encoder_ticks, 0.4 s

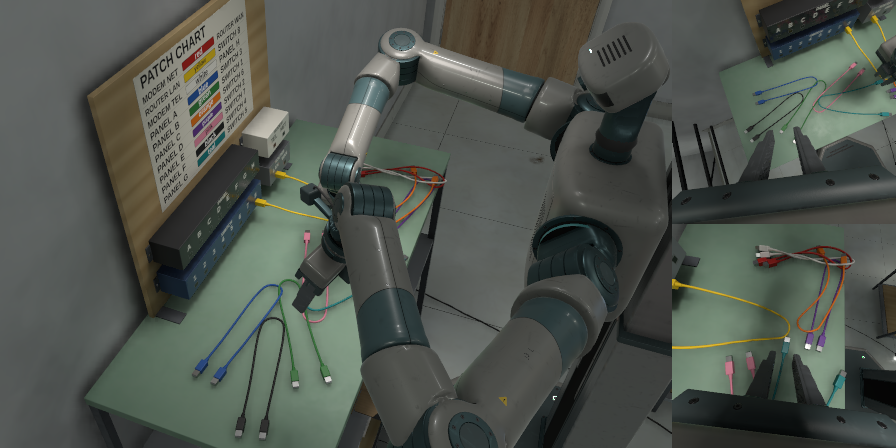R joints 99 10 -108 103 -85 97 1, 525 -69 61, 0 -42 -91, -100 0 0, 31. L joints 132 72 -108 135 -81 82 -134, 474 335 262, 36 -10 -93, -27 -96 0, 36. Torso joints 632. Base. Camera 211 977 1054, 24 -70 -67, -94 -34 2
3169,2161,814,3221,1079,3148,2061,31,3550,2872,824,3582,1123,2984,528,36,632,0,0,2048

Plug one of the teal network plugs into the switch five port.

3152,2174,801,3223,1067,3138,2077,31,3550,2871,824,3582,1122,2984,529,36,632,0,0,2048
